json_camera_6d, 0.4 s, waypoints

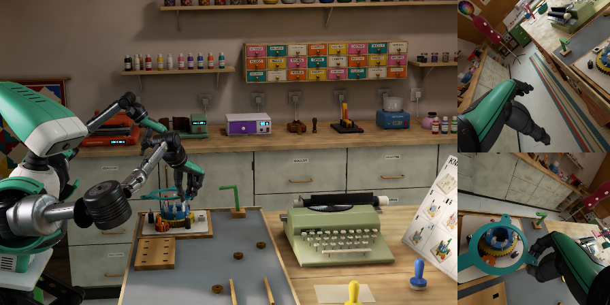R -132 135 1819, -3 97 25, 60 -19 78, 15, tips 15 32 124, 24 62 125, 6 62 125, -10 43 56, -22 42 51. L -263 -1 2188, 2 97 22, -100 4 -7, 96, tips 15 12 123, 21 -106 124, 4 -106 125, -13 -107 122, -28 -104 102. Base. Camera 701, -2 -97 -23
{"right": {"position": [-0.132, 0.135, 1.819], "rotation": [-0.798, -0.173, 0.578, 0.602, -0.187, 0.776], "gripper": 0.015, "thumb": [0.015, 0.032, 0.124], "index": [0.024, 0.062, 0.125], "middle": [0.006, 0.062, 0.125], "ring": [-0.010, 0.043, 0.056], "little": [-0.022, 0.042, 0.051]}, "left": {"position": [-0.263, -0.001, 2.188], "rotation": [0.077, 0.221, -0.972, -0.997, 0.037, -0.070], "gripper": 0.096, "thumb": [0.015, 0.012, 0.123], "index": [0.021, -0.106, 0.124], "middle": [0.004, -0.106, 0.125], "ring": [-0.013, -0.107, 0.122], "little": [-0.028, -0.104, 0.102]}, "base": [0.000, 0.000, 0.000]}

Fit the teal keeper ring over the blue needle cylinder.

{"right": {"position": [-0.136, 0.141, 1.865], "rotation": [-0.567, -0.243, 0.787, 0.824, -0.148, 0.548], "gripper": 0.000, "thumb": [0.018, 0.060, 0.113], "index": [0.022, 0.049, 0.121], "middle": [0.005, 0.049, 0.119], "ring": [-0.011, 0.042, 0.056], "little": [-0.021, 0.041, 0.051]}, "left": {"position": [-0.263, -0.001, 2.188], "rotation": [0.077, 0.221, -0.972, -0.997, 0.037, -0.070], "gripper": 0.096, "thumb": [0.015, 0.012, 0.123], "index": [0.021, -0.106, 0.124], "middle": [0.004, -0.106, 0.125], "ring": [-0.013, -0.107, 0.122], "little": [-0.028, -0.104, 0.102]}, "base": [0.000, 0.000, 0.000]}
